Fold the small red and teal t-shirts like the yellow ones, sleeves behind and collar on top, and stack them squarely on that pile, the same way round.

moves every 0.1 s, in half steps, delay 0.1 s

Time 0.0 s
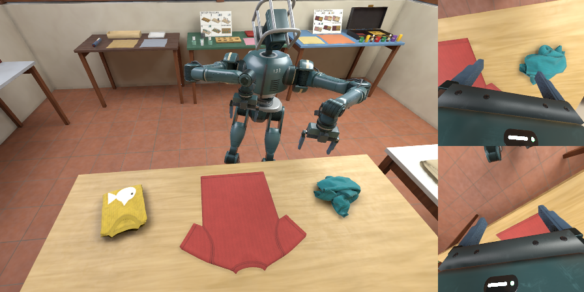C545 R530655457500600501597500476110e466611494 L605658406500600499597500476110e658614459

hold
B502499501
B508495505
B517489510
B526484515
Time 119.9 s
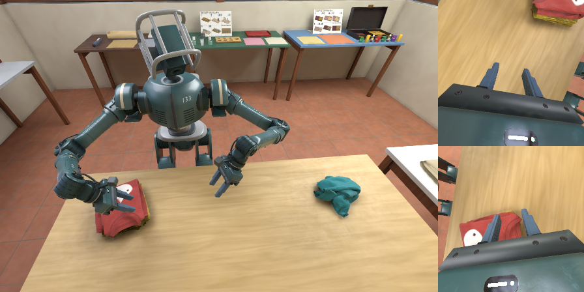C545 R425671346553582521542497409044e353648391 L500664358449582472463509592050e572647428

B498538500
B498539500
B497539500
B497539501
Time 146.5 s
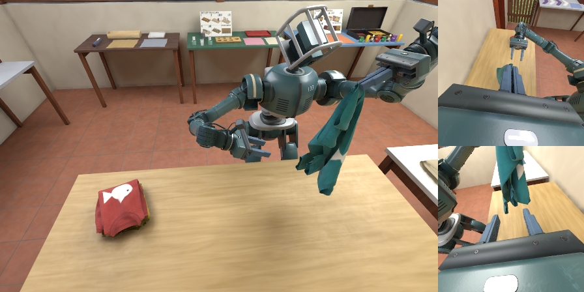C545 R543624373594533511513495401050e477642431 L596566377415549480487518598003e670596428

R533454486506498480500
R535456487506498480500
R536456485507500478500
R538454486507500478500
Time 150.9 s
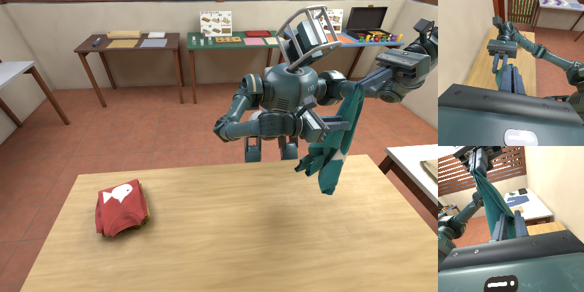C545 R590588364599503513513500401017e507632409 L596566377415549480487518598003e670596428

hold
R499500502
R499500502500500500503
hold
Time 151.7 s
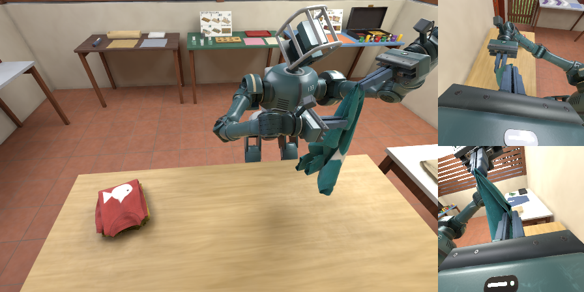C545 R590588364599503513513500401003e507633409 L596566377415549480487518598003e670596428

hold
hold
hold
hold
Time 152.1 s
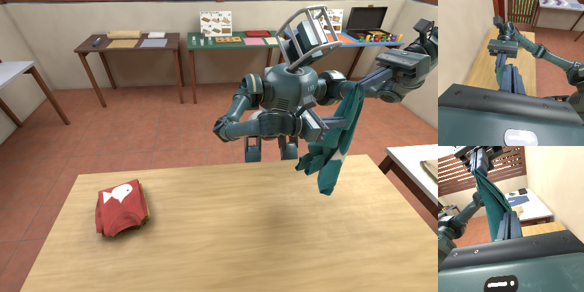C545 R590588364599503513513500401003e507633409 L596566377415549480487518598003e670596428

hold
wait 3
R484490506492504512500 L496508499
R468482512486506522500 L490516501499500502500
R461476515482506524500 L489518502496500502500
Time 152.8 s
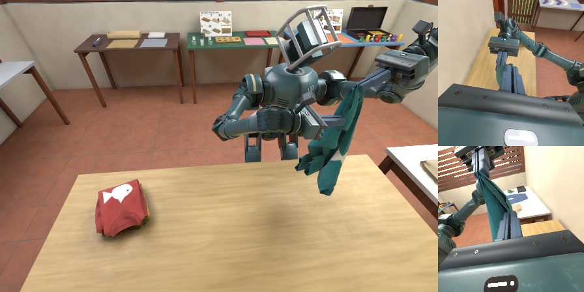C545 R587587365599509511511497401003e506631409 L596567377415549480487518598003e670597428

R463478512482506524500 L489518502496500502500
R465478513481508526500 L490518501496502502500
R465478513481508526500 L490516501496502502500
R465478513481506526500 L490512501498500503500
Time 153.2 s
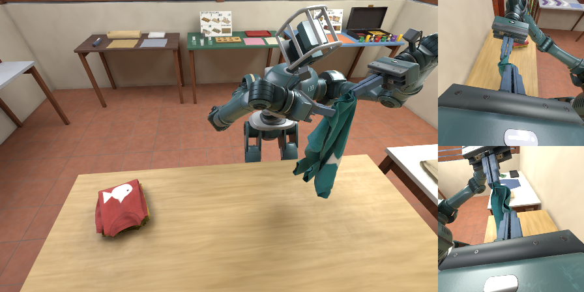C545 R579582368596529503508485402003e502621412 L593571377414547479488520597003e672601427

R468482512482506524500 L493512500498500503500
R470482509482508524500 L493512500496500502500
R473482509482508524500 L493512500496500502500
R475484510482506524500 L493510500
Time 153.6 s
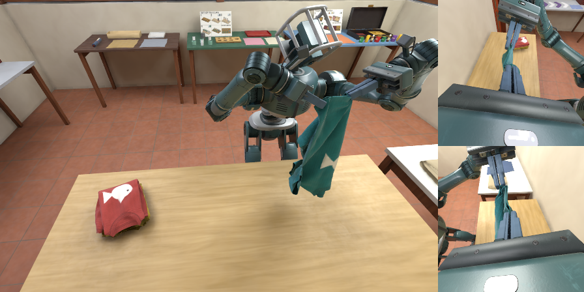C545 R572577371587548492507471405003e500609416 L591574377413544478487523597003e674605426

R478486507481506526500 L494508501498502503500
R481488507481506526500 L497506501496502502500
R487490506482508524500 L500504500496500502500
R491494503482508524500 L497502501496500502500
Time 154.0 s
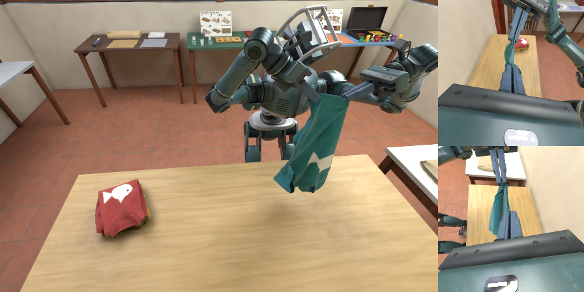C545 R568575372578561482509461409003e500603418 L590575377412542478488524596003e675607426

R493496503483506522500 L498504499496500502513
R497498501488504514500
hold
R500500500
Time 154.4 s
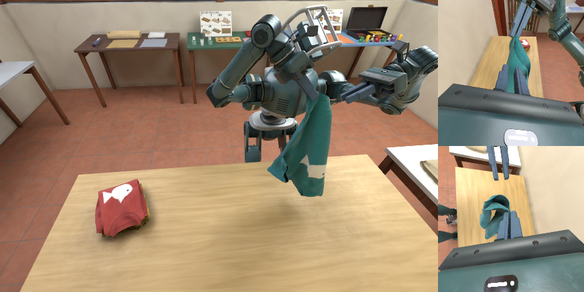C545 R567574373568568472511453413003e501598420 L590576377412541477487526596016e676608425

L499500502500500500515
hold
hold
hold
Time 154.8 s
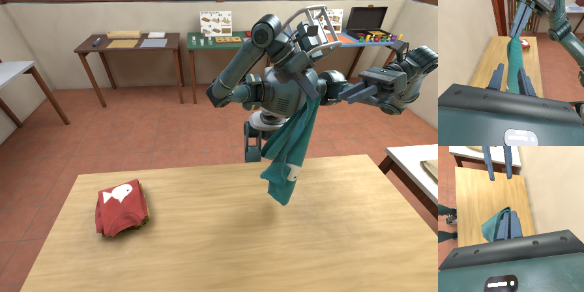C545 R567574373568568472511453412003e501598420 L590576377412541477487526596031e676608426

hold
hold
hold
L519500503500500500506
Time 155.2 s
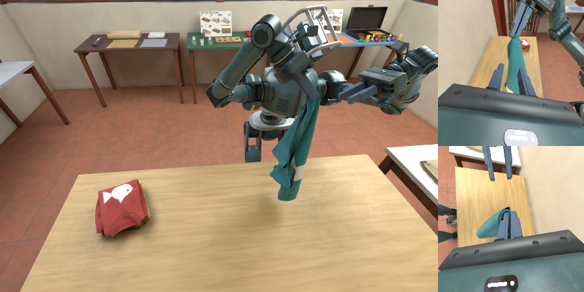C545 R567574373568568473511453412003e501598420 L590576377412541477487526596031e676608426

L541502507500500500513
L564506511
L577508514500500500511
L574508515
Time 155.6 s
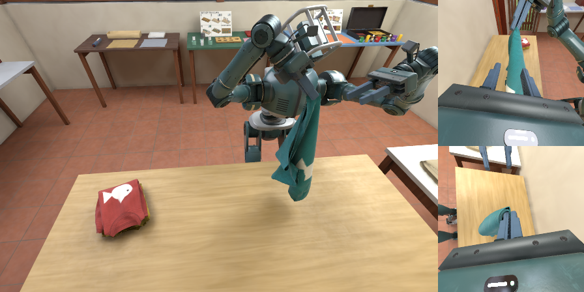C545 R567574373568568473511453412003e501598420 L600577379412541477487526596048e682610427

L561512513
L543518511503502502500
L528524509504502505500
L521536509503502507500
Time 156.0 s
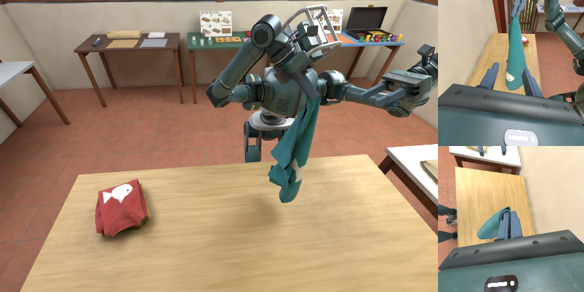C545 R567574373568568473511453412003e501598420 L612580382411540478487525596050e691615431

L517548511503502507500
L517558511503502507500
L517568511503502507500
L514580512503502507500
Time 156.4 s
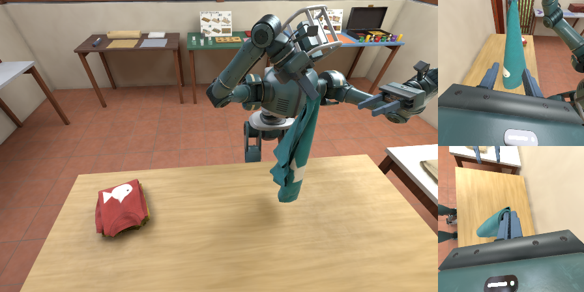C545 R567574373568568473511453412003e501598420 L616591384409535479487522597050e698626434

L511590512503502507500
L511600512501502506500e535568542
L510602511501502506500
L505588511501502506500
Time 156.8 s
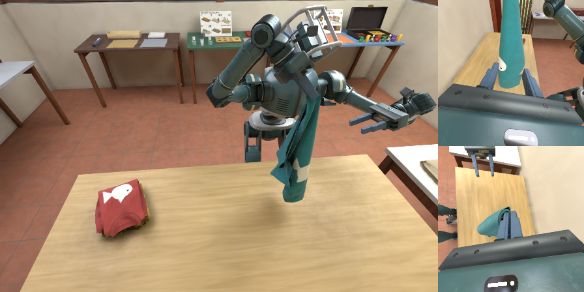C545 R567574373568568473511453412003e501598420 L619614387407531481487520597050e707644444

L502572508502502504500
L503564507502500504500
L503562507502500504500
L502564508
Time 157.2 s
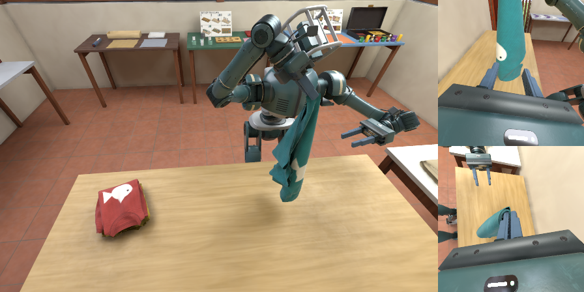C545 R567574373568568473511453412003e501598420 L620628388406528482487519597050e709651449

L500568507502502501500
L500568507501502503500
L500564507501500503500
L499540504501500503500
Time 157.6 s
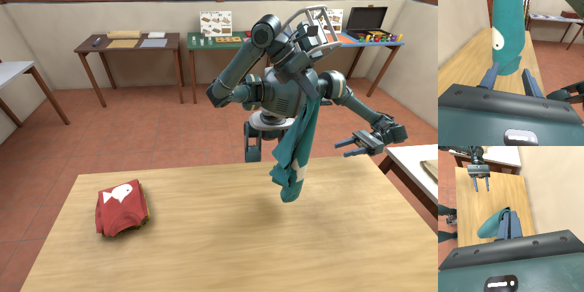C545 R567574373568568473511453412003e501598420 L620644390405526483487518598050e710661457

hold
hold
L500500500501500498500
hold
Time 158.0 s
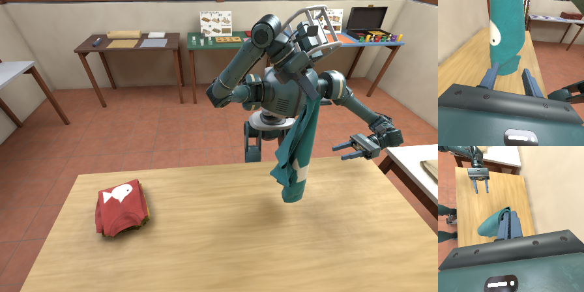C545 R567574373568568473511453412003e501598420 L620646390405525483487518598050e710662457

hold
hold
hold
hold
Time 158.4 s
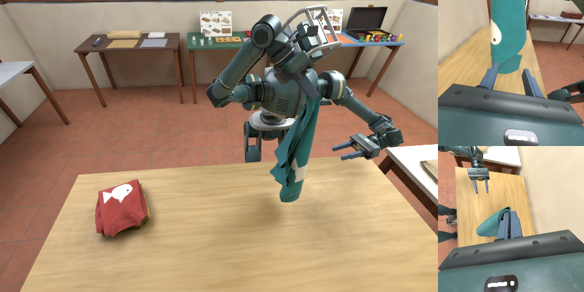C545 R567574373568568473511453412003e501598420 L620646390405526483487517598050e710662457

hold
hold
hold
hold
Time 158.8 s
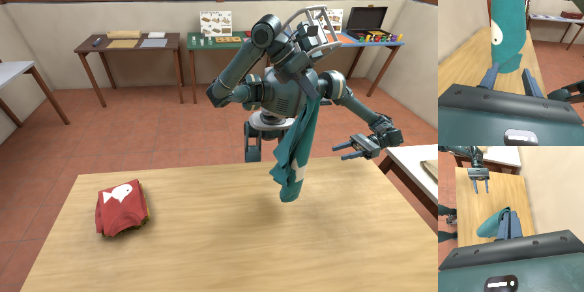C545 R567574373568568473511453412003e501598420 L620646390405526483487517598050e710662457

hold
hold
hold
hold
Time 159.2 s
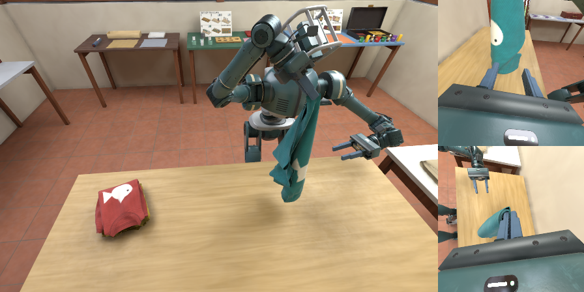C545 R567574373568568473511453412003e501598420 L620646390405526483487517598050e710662457

hold
hold
hold
hold
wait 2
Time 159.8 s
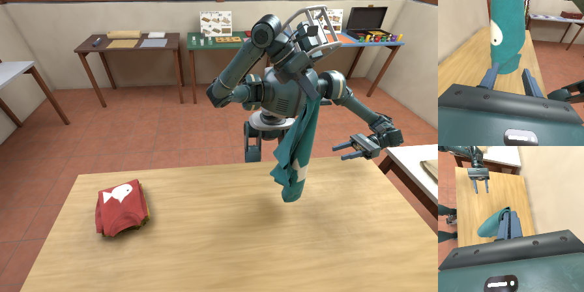C545 R567574373568568473511453412003e501598420 L620646390405526483487517598050e710662457

hold
hold
hold
hold
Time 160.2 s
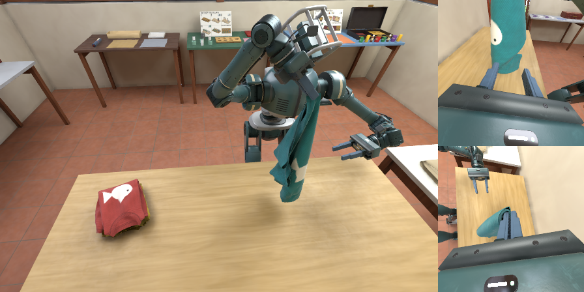C545 R567574373568568473511453412003e501598420 L620646390405526483487517598050e710662457

hold
hold
R500500500504504498500 L500500500501498503500
R500500500508508496500 L497502501501496503500
R500500500511510495500 L496504502501494503500
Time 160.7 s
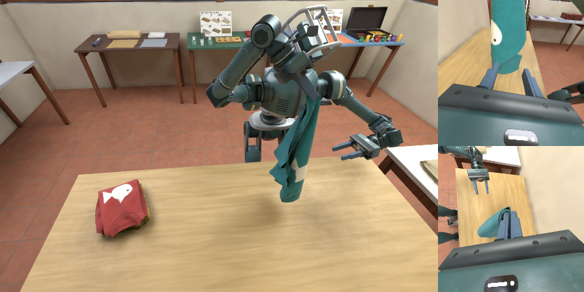C545 R567574373568568473509455411003e501598420 L620646390405525482486517598050e710662458

R500500500513514494500e494494506 L494504501502494501500
R500500500516516494500 L494502501502496501500
R499498502517518492500 L496502502501496503500
R500498500520518492500 L496504502501494503500
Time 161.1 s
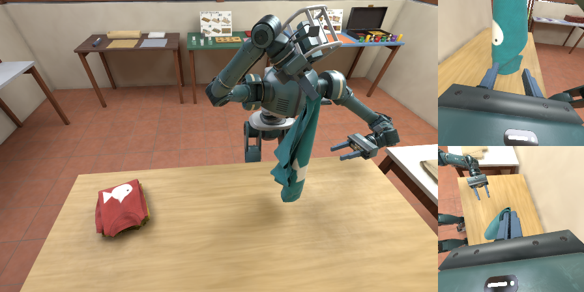C545 R567575373568568473497465406003e500598421 L618647390405524479482516597050e711662459

R500500500522520493500 L496502502501494503500
R500500500523522491500 L496502502501494503500
R500500500523524491500 L496502502501496503500
R498500499520520492500 L494502501502496501500
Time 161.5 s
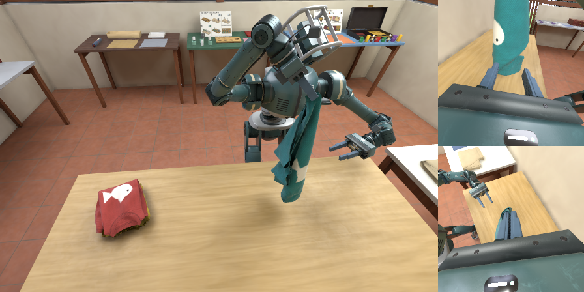C545 R567574373568568473478484404003e499597421 L617647391406521474477515596050e711663461

R500500500516516494500 L497502501502496501500
R500500500513514494500 L497502501
R500500500513512494500 L497502501501498503500
R500500500513514494500
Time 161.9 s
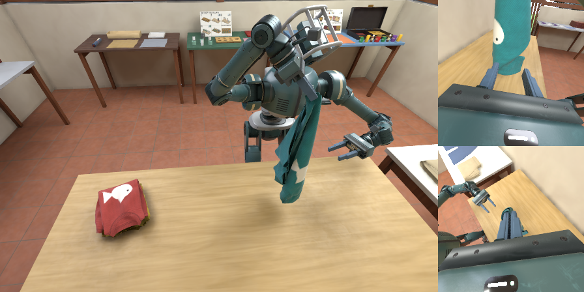C545 R567575373568568473467496406003e499597421 L617648391406521472475514596050e712663462

R500500500513514494500 L499500502500498500500
R499498502514514493500 L499500502500496500500
R500498500516514494500 L497502501
R500500500516514494500 L497504501502498501500
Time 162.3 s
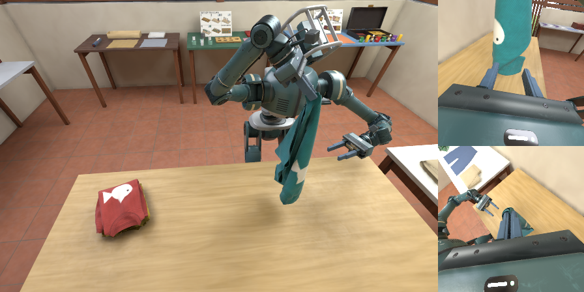C545 R567574373569567473458506409003e499597422 L617648391407520471473514595050e712663462

R502500501516516494500 L497502501501498503500
R500500500516516494500
R500500500515516495500 L499500502500498500500
R500500500516516494500 L496502502502496501500
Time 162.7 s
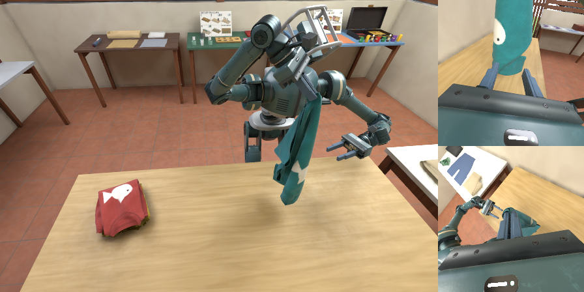C545 R567575373568568473447520418003e499596422 L616648391407519469471513595050e712663463

R500498500514516493500
R500498500514516493500 L497502501502498501500
R500500500516516494500 L499502502502498501500
R500500500519516493500 L499502502499496502500
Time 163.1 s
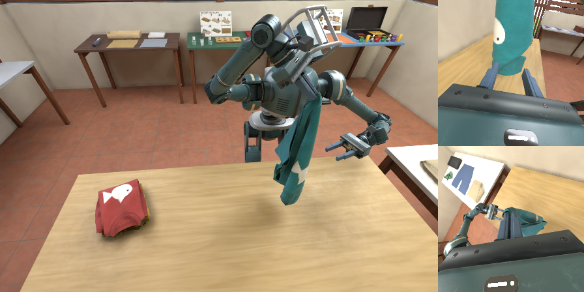C545 R567574373568568472440531426003e498596422 L615649392407519468469512595050e712663463

R500500500517516492500
R500500500516516494500 L497502501502498501500
R500500500516516494500 L497502501502498501500
R500500500517516492500
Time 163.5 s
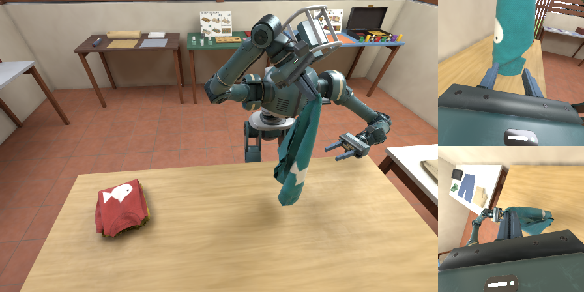C545 R567574373568568473433544441003e498596423 L615649392408518466467511594050e713663464

R500500500517518492500 L497500501499496502500
R500500500519518493500 L497502501501496503500
R499500502518516495500 L497502501502498501500
R500500500516516494500 L497502501502498501500
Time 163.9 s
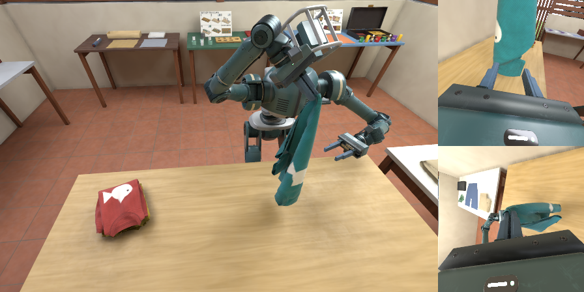C545 R567575373568568473428555457003e498595423 L614649392408517464465510593050e713663465

R500500500517518492500
R500498500517518492500 L499502502500498500500
R500498500516516494500 L499502502500496500500
R500500500511510495500
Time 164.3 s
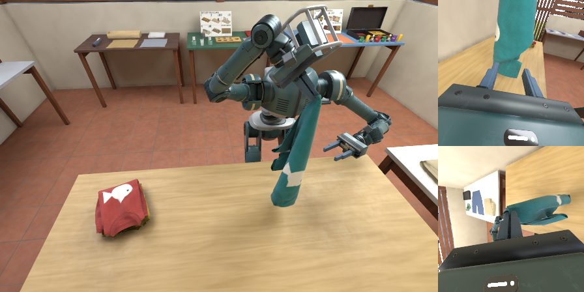C545 R567574373568568473427563474003e498595423 L614650392409517462463510592050e713663465

hold
R498500499500500500500
hold
hold
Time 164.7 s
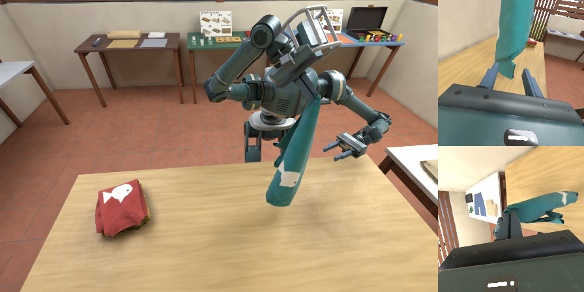C545 R567574372568568473427564476003e498595423 L614650392409517462463510592050e713663465

hold
R500500500507508497500 L497500501
R502500501516514494500 L497500501501498503500
R500500500519516493500 L497500501
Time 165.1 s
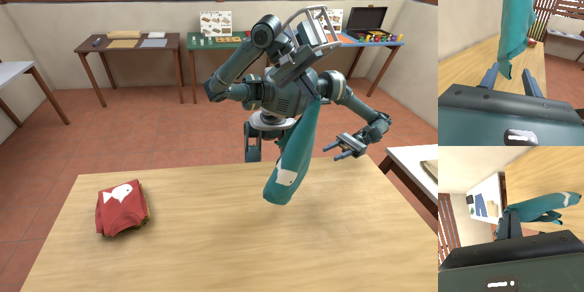C545 R567574373568568473427567483003e498595424 L614650392409516461462510592050e713663465

R500500500517518492500 L497502501502498501500
R500500500517518492500 L497502501500496500500
R499498502517518492500 L499502502499496502500
R500498500516518494500 L499502502
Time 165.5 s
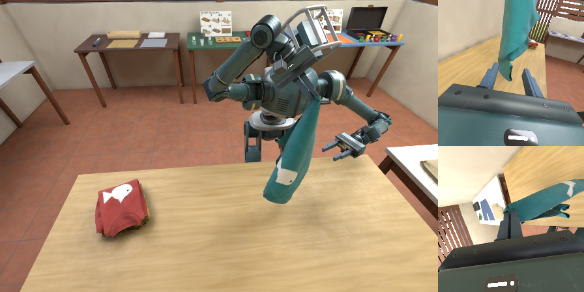C545 R567574373569567473430572502003e497595424 L613650393410515459460509591050e714663466

R500500500518516495500 L497502501502498501500
R500500500519516493500 L497502501502498501500
R500500500517516492500 L499500502502498501500
R500500500516516494500 L499500502502496501500
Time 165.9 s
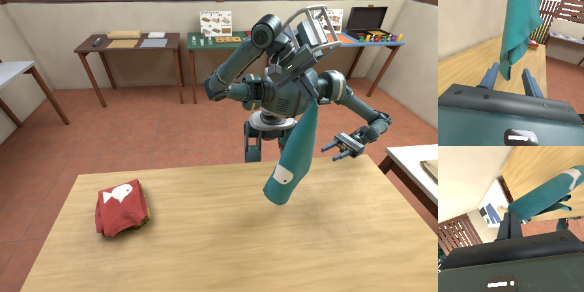C545 R567574373568568473435573518003e497594424 L613650393410515458459508591050e714663466

R500500500516518494500 L497500501
R500500500517518492500 L497502501499498502500
R499500502517516492500 L497502501499498502500
R500500500516516494500 L497502501
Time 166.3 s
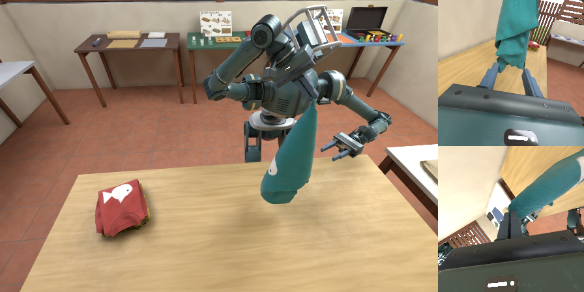C545 R567575373568568473442573536003e497594425 L612651393411514456457507590050e714663466

R500500500516516494500 L497502501502498501500
R500500500516516494500 L497502501502496501500
R500498500516514494500
R500498500516514494500 L499500502499498502500
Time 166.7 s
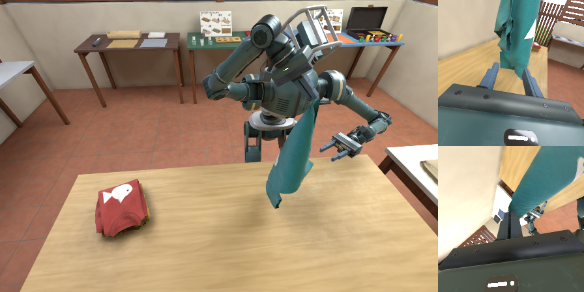C545 R567574373568568473452570553003e497593425 L612651393412514454455507589050e714662467

R500500500516516494500 L499502502501498503500
R500500500514516493500 L497502501502496501500
R500500500513514494500 L497502501
R500500500513514494500 L497502501500498500500
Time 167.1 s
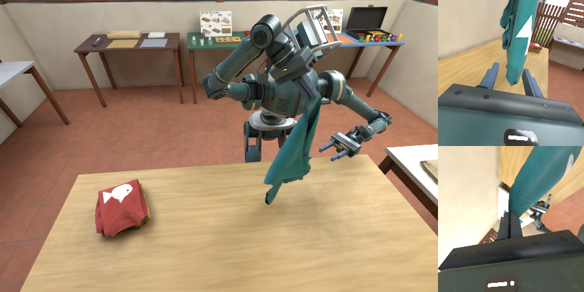C545 R567575373569567473461566564003e496593426 L611651393413513453453506588050e714662467

R502500501515514495500 L499502502501498503500
R500498500515514495500e499490509 L497500501501498503500
R500498500513514494500 L497502501500496500500
R499500502513514494500 L497502501500496500500
